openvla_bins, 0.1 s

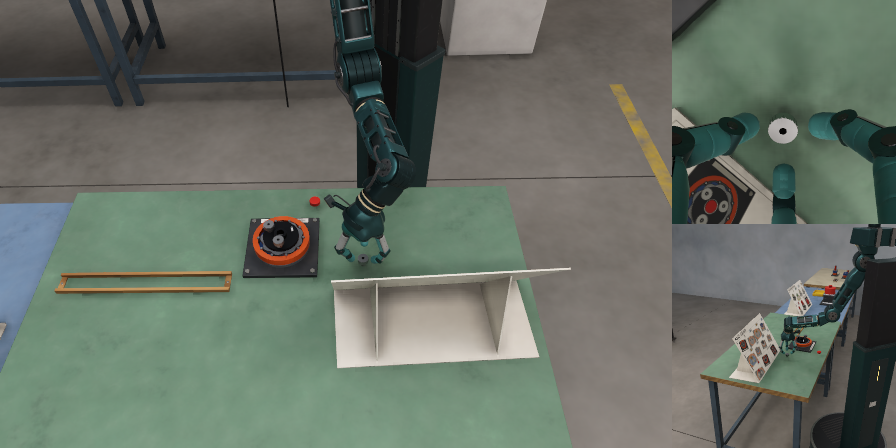R 64 65 1256, 3 64 77, 91 -33 24, 43, tips 0 -30 152, 26 15 153, -26 15 152. Base. Camera 1859, -4 -64 -77

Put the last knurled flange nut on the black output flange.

128 131 132 128 127 127 75 128 128 128 128 128 128 128 128 128 128 128 128
